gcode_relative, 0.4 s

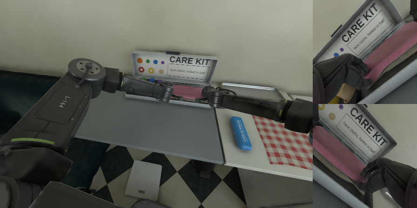R 695 -98 40, 34 3 -94, 93 10 35, 18, tips 12 24 105, 20 55 106, 5 55 105, -8 33 55, -18 33 50. L 675 102 36, 34 3 -94, -94 -9 -34, 19, tips 12 -24 105, 20 -55 105, 5 -55 105, -9 -34 55, -18 -33 50. Base. Head 16 46. Camera 132 22 513, 67 19 -72, 28 -96 0

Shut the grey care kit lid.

T1 G91 G1 X-17.6 Y-3.4 Z34.6 A0.0 B0.0 C0.0 S20.9
T1 M100 (thumb) 0.1 -2.8 -0.1
T1 M100 (index) 0.0 2.5 0.0
T1 M100 (middle) 0.0 2.5 0.5
T2 G91 G1 X-14.1 Y-0.8 Z37.9 A0.0 B0.0 C0.0 S20.9
T2 M100 (thumb) 0.1 2.4 -0.3
T2 M100 (index) 0.0 -2.5 0.0
T2 M100 (middle) 0.0 -2.5 0.0
